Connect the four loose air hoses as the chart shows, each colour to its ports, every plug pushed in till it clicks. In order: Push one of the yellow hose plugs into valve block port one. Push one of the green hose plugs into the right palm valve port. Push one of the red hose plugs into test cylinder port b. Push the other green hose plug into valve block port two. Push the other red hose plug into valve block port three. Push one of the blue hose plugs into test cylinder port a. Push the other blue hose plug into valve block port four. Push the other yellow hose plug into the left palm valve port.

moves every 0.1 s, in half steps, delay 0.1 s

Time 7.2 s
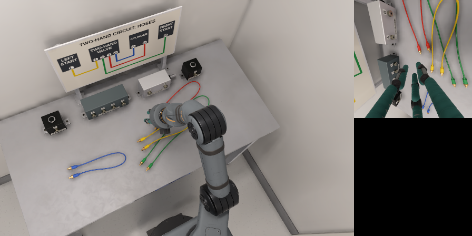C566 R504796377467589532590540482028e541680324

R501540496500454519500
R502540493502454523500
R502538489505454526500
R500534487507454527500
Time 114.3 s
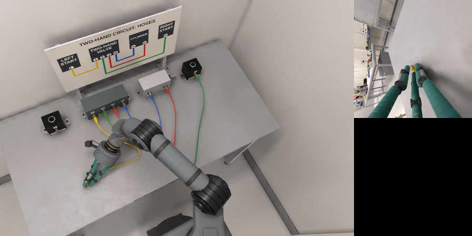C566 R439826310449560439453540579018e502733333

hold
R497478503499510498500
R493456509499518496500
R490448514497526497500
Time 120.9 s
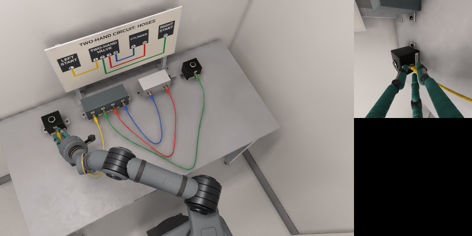C566 R404816361443558558572570500028e480727306

R506478487
R514454474
R522434460
R528428452500500500500e531428468
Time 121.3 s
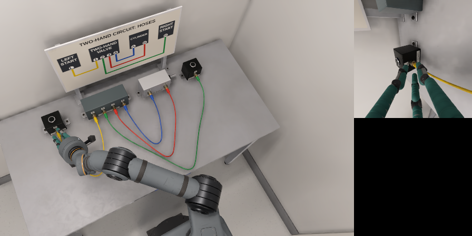C566 R405811358443558558571570500028e482722305

R527430450
R526438453
R520450459
R519460468
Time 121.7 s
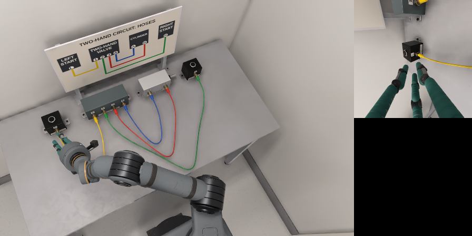C566 R411796347442558557571570500028e488707297

R515470476
R510480482
R505490490
hold
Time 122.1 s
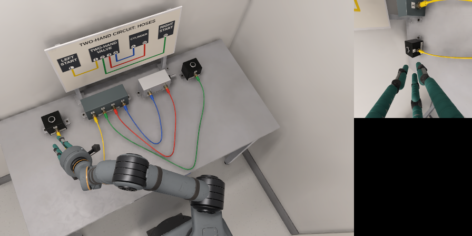C566 R414789341443558558571570500028e491699293

hold
hold
hold
hold
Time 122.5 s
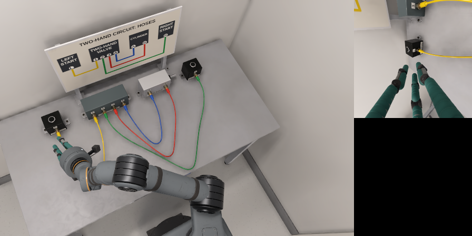C566 R414789341443558558571570500028e491699293

hold
hold
hold
hold
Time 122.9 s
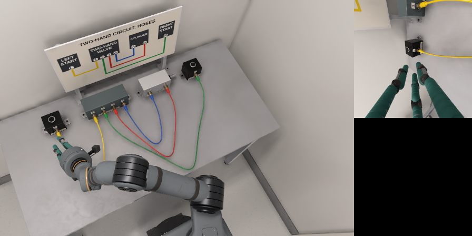C566 R414789340443558558571570500028e491699293

done
